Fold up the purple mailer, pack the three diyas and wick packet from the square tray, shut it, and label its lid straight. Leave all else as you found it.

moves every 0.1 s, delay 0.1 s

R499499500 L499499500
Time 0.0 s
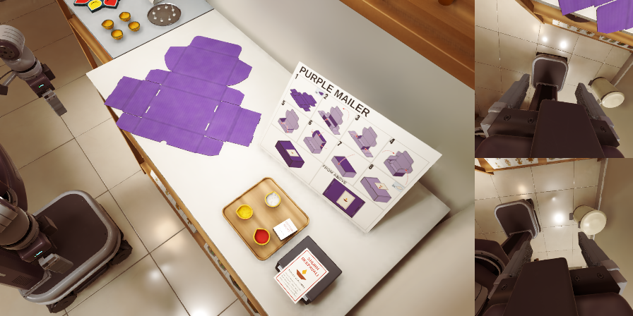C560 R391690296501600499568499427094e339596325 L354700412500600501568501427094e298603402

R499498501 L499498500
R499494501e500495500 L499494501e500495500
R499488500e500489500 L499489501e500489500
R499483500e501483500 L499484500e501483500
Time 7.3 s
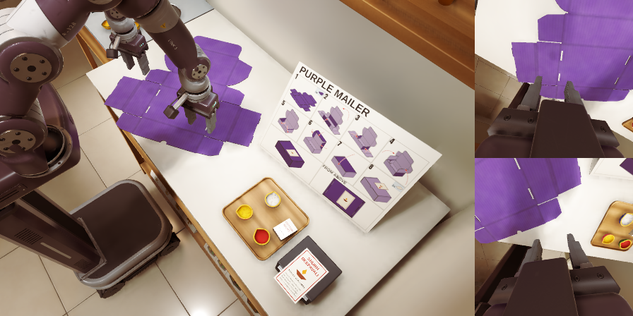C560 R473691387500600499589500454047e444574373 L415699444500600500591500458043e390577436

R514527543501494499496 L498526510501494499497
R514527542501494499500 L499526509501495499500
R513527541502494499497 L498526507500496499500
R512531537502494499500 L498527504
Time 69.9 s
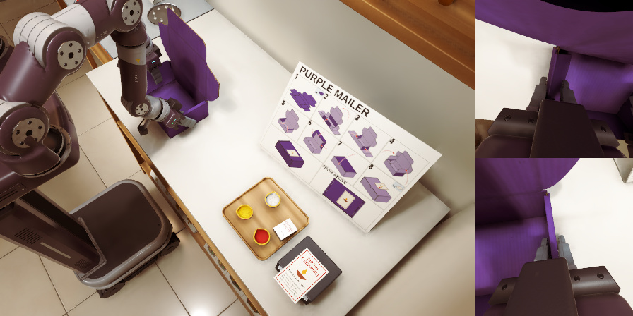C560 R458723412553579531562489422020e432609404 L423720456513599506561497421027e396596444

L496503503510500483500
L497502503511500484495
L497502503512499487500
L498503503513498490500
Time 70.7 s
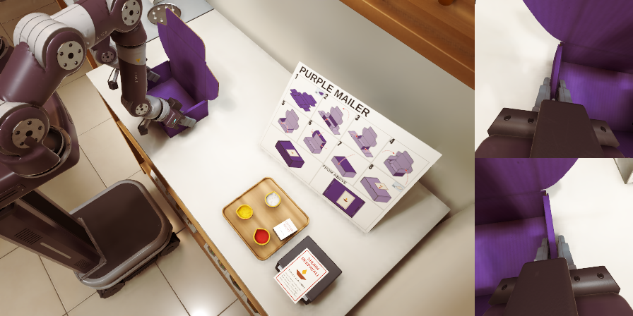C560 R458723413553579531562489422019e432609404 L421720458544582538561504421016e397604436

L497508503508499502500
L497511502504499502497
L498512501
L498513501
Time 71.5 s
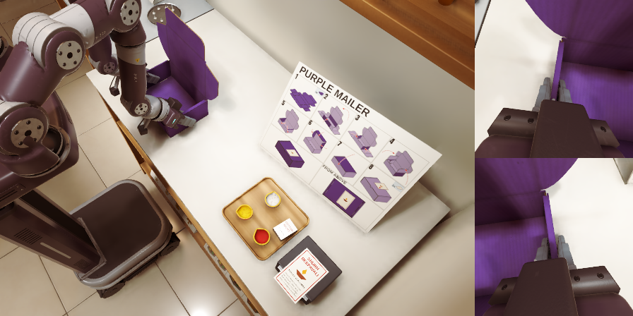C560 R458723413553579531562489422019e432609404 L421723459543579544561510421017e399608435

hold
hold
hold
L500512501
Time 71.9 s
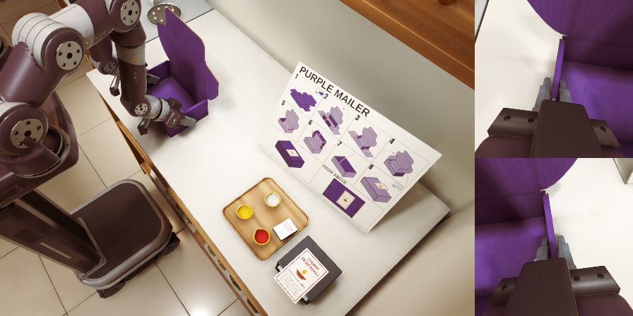C560 R458723413553579531562489422019e432609404 L421724459542579544561510422017e399608435

hold
hold
hold
hold
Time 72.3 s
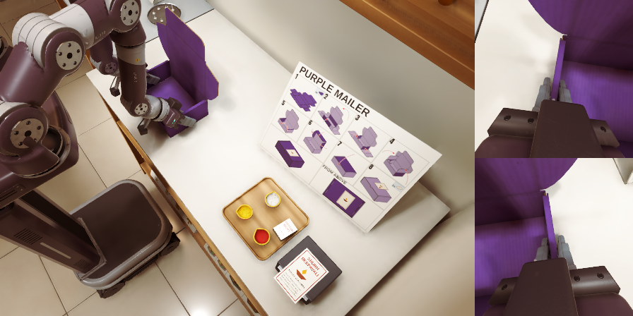C560 R458723413553579531562489422019e432609404 L421724459542580544562510422017e399608435

hold
hold
hold
hold
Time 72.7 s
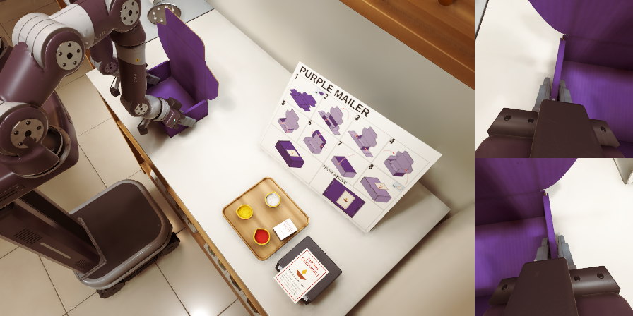C560 R458723413553579531562489422019e432609404 L421724459542580544562510422017e399608435

hold
hold
R501506499 L500510501503500499510
R501508499 L500509501
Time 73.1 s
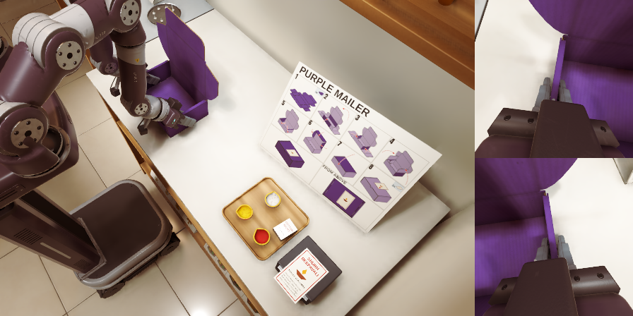C560 R458723413553579531562489422019e432609404 L421724459542580544562510422017e399608435

R501509499
R502510499
hold
R502509499 L500509501503500499492
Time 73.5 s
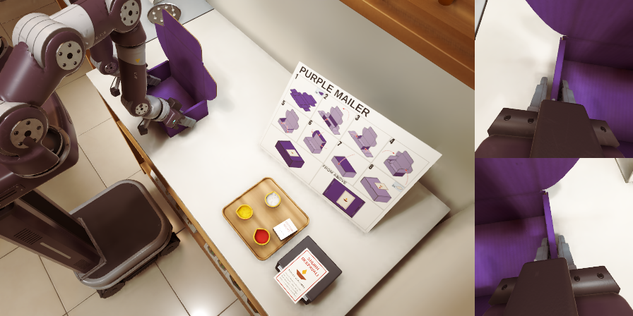C560 R457723413553580530562489422019e432609404 L420724459541580544562511422027e399609435

hold
hold
L501508501
hold
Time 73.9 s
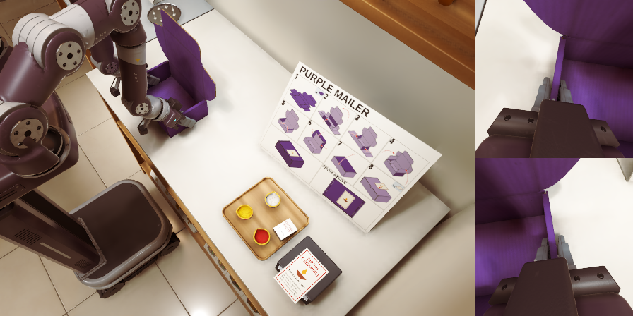C560 R457724413552580530562489422019e432609404 L420725459541581543561511422019e399609435

hold
hold
R502510499 L501509501
R502511499 L501511501
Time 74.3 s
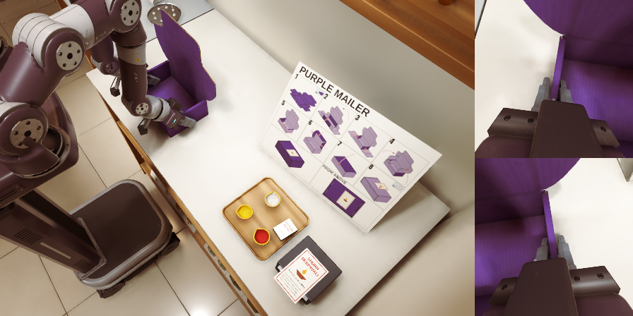C560 R457724413552580530562489422019e432609404 L420725459541581543561511422019e399609435

hold
R503510499501500497507 L501510501504500497507
R505506500 L501506502504500497500
R507501501503500496505 L501502501503500497504
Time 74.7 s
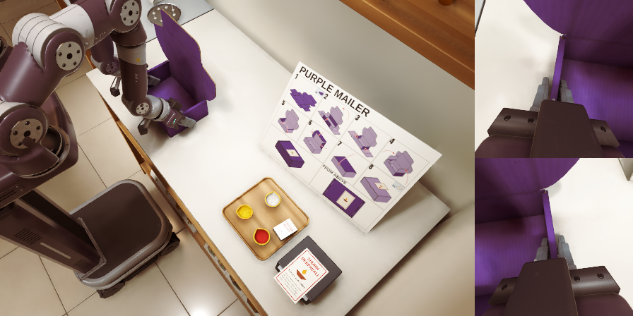C560 R457724413551581529562489422027e433609404 L420725459541581543561511421026e399608435

R506495503506500498500 L501496500501499495500
R504488503507500501504 L502489499497499493504
R499476501507500504500 L501476497495500493500
R495466499505500506507 L497467495493500496503
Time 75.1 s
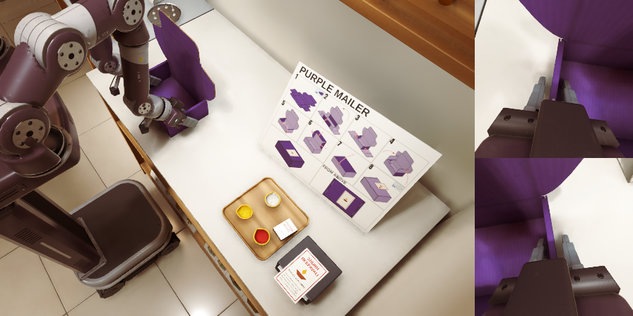C560 R459720414549580534562495422034e435604401 L421721459544580540562505422034e397603436

R494463497502499511500 L495470495492501499500
R495465496499498516505 L496478498491502501503
R497470496494498516500 L498482499490502502500
R497475496489499515506 L498482500489502503506
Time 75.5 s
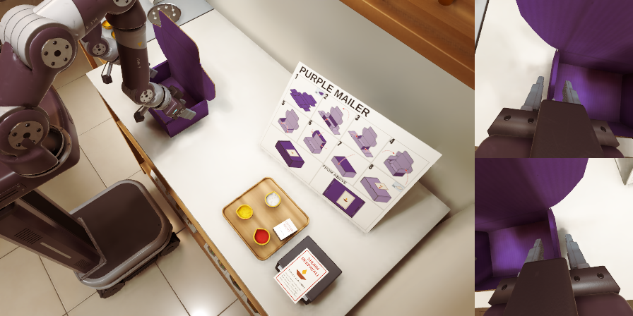C560 R456705413534587536563507422046e436584391 L420710457546584530561495421040e391590440

R496481496486500514500 L496480499490501508500
R495485496486500513504 L495479498491501514506
R496490497486500513500 L495481496491501517500
R497493497487500512504 L496485496491500518504
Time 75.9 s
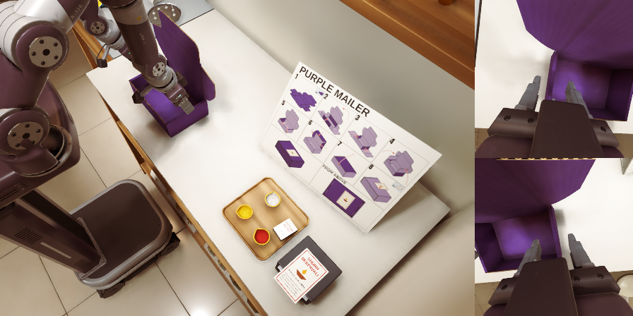C560 R455698411517597519562504422056e433575387 L419702457534593517560492421052e386579440

R498496498487500512500 L497490497492500517500
R500497495488500511500 L497493497492500516504
R510500480492500507500 L497496497492500516500
R521502463497500503500 L495496499493500515495
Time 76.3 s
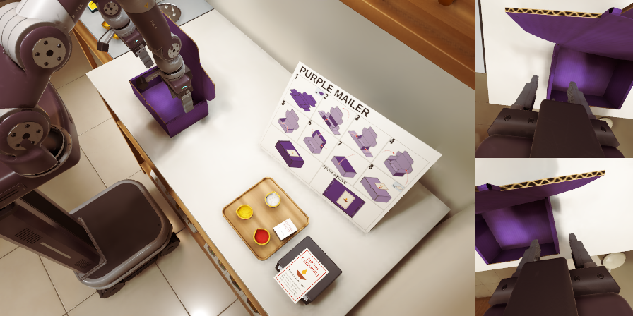C560 R455696410501600501562500421060e436576387 L418698456511599505562497422060e387576441

R527504453 L485492511496500509500
R528504451501500500503 L473487524498500503494
R527504453 L465485531
R527503454 L464485533500500500495
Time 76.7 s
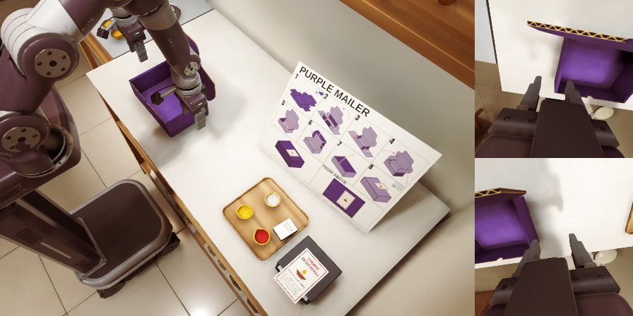C560 R467698391499600501562501421063e446576374 L410694462500600499562499422049e381573446

R529504453 L464485535
R529504453 L467487532501500501500
R529506452 L478492520
R528507452499500499503
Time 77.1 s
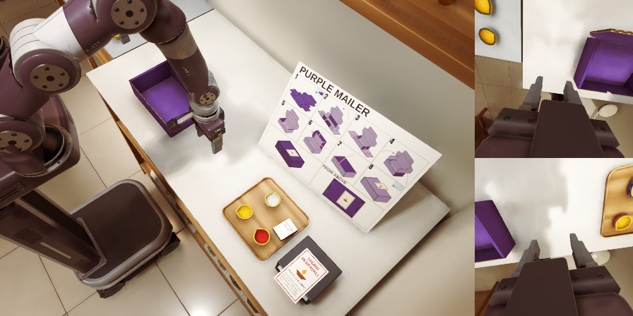C560 R480700371499600501562501421063e455579360 L396689475501600499562499421044e371569452

R528509452
R526511453499500499503 L499499500
R525512453 L499499500
R525513453
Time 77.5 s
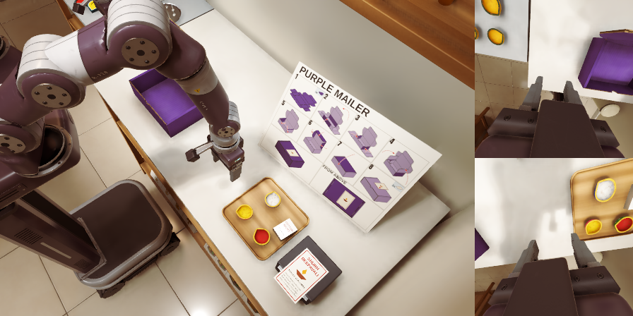C560 R491704352499600501562501421067e461586346 L396688476500600500562500422044e371569452

R525515453
R523514456
R515509471
hold
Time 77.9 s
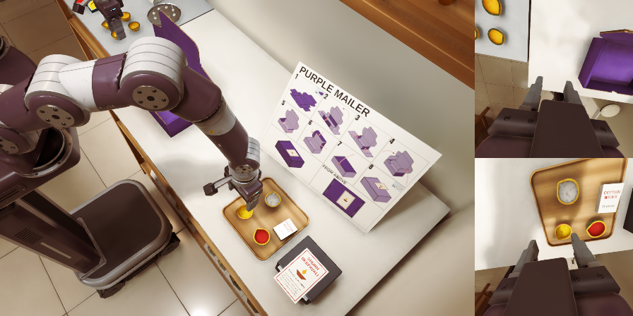C560 R502710333499600501562501421067e465594335 L396688476500600500562500422044e371569452

R500499499
hold
R499499500500500500500
hold
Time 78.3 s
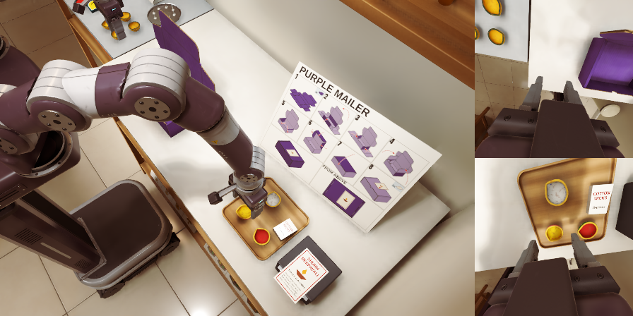C560 R502711332500600500562500421067e465594335 L396688476500600500562500422044e371569452

hold
L498499500
hold
L498500501
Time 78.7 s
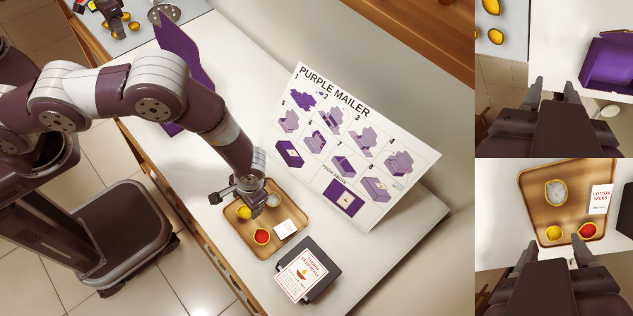C560 R502711332500600500562500421067e465594335 L396688476500600500562500421044e371569452

hold
hold
R498511500
R497523499500500499500
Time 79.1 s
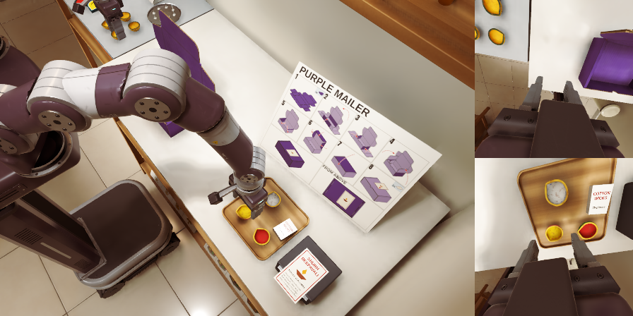C560 R503711332500600500562500421067e466596335 L396688476500600500562500422044e371569453

R497529499
R498527499
R498519500
R498510500
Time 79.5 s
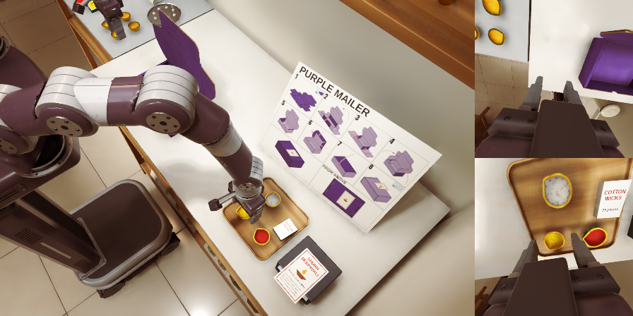C560 R502723332500600500562500421067e468605334 L396688476500600500562500422044e371569453

R499503500
hold
hold
R499498500500500500474
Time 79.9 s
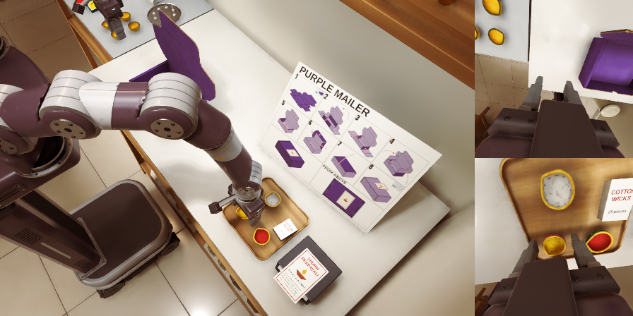C560 R502725332500600500562500421067e469606334 L395688476500600500562500422044e371569453

hold
R499499500
hold
R499498500
R499492500
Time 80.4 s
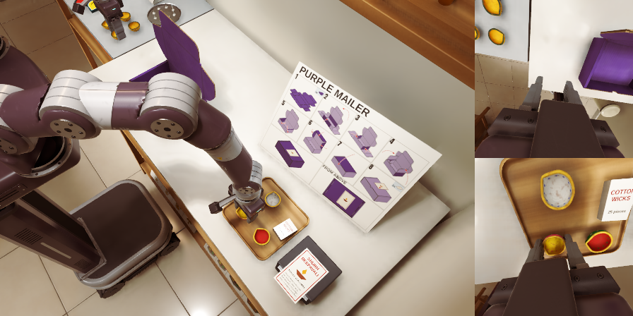C560 R502725332500600500562500421044e469606334 L395688476500600500562500422044e371569453

R499484500
R498471500
R498463500
R499473500
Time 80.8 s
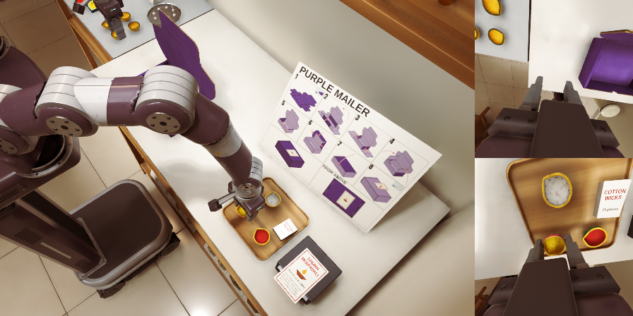C560 R502716332501600500562500421044e466597335 L396688476500600500562500422044e371569453

R499488500
hold
hold
hold
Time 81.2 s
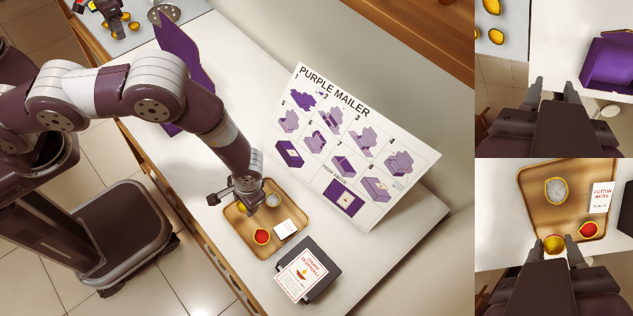C560 R502712332500600500562500421044e465595335 L396688476500600500562500422044e371569453

hold
R498498500
R498498500
R498498500
hold
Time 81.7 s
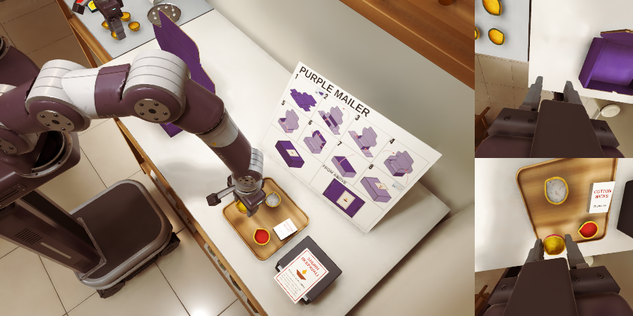C560 R501711332500600500562500421044e465594335 L396688476500600500562500422044e371569453

hold
R489492518
R479485536
R475481545
R475481546
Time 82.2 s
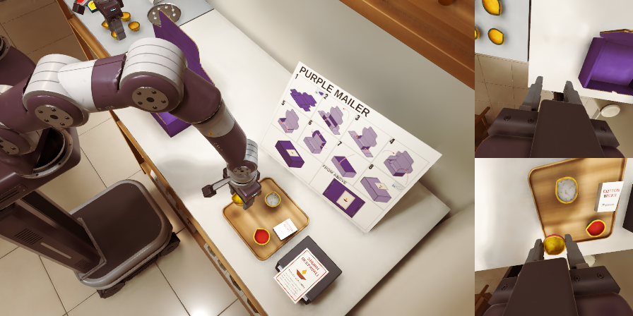C560 R496708341501600500562500421044e462588343 L396688476500600500562500422044e371569453

R474483546
R474486545
R474490545
R473493546
